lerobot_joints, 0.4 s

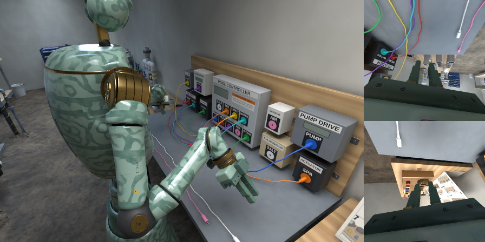R joints -16 30 10 138 35 -127 111, 308 -470 174, 31 -63 -71, 89 45 -1, 21. L joints -4 3 -17 134 9 -145 116, 326 310 166, 27 65 -70, -91 41 3, 21. Torso joints 403. Base. Camera -37 -734 655, 38 79 -48, 89 -46 -6
{"right_j1.pos": -16.4, "right_j2.pos": 30.3, "right_j3.pos": 10.0, "right_j4.pos": 137.7, "right_j5.pos": 35.2, "right_j6.pos": -126.9, "right_j7.pos": 110.7, "right_grip.pos": 19, "left_j1.pos": -3.9, "left_j2.pos": 3.4, "left_j3.pos": -17.2, "left_j4.pos": 134.2, "left_j5.pos": 9.1, "left_j6.pos": -144.6, "left_j7.pos": 116.0, "left_grip.pos": 19, "t1.pos": 402.6, "forward.pos": 0.0, "left.pos": 0.0, "turn_left.pos": 0.0}

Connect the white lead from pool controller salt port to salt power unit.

{"right_j1.pos": -18.9, "right_j2.pos": 23.1, "right_j3.pos": 6.9, "right_j4.pos": 128.1, "right_j5.pos": 22.3, "right_j6.pos": -123.7, "right_j7.pos": 121.4, "right_grip.pos": 19, "left_j1.pos": -15.9, "left_j2.pos": 5.2, "left_j3.pos": -9.7, "left_j4.pos": 131.2, "left_j5.pos": 5.4, "left_j6.pos": -137.1, "left_j7.pos": 127.9, "left_grip.pos": 19, "t1.pos": 403.1, "forward.pos": -0.1, "left.pos": 0.0, "turn_left.pos": 0.0}
